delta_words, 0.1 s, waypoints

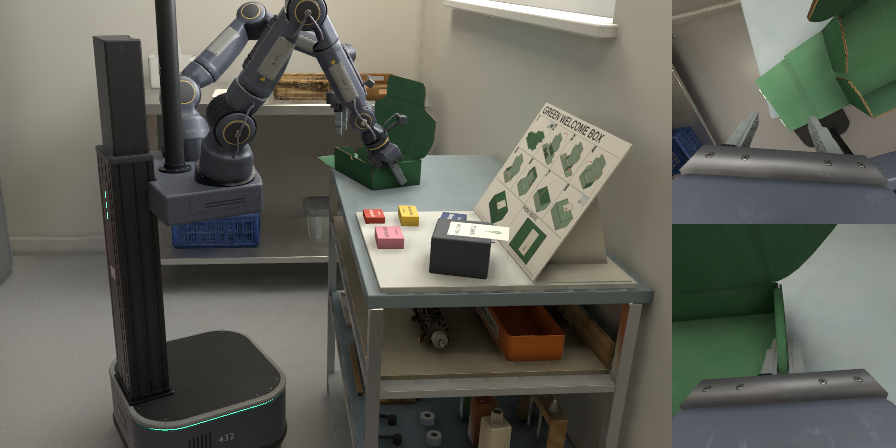R 184 532 1859, 51 83 24, 43 0 -90, 9. L 23 461 2168, 0 100 0, -19 0 -98, 72. Base. Camera 554, 1 34 94, 100 -2 0

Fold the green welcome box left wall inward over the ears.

R down 4 away 2 tipaway 0 close 2 L left 10 away 40 ccw 18 B500500500
